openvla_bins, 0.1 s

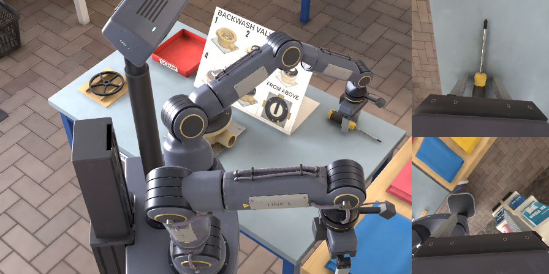R 253 235 1250, 5 68 73, 10 72 -68, 110. L 485 -44 2097, 5 68 73, -65 58 -49, 56. Base. Camera 1540, -5 -68 -73

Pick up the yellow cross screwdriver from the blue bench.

128 128 128 128 128 128 255 128 128 128 128 128 128 38 128 128 128
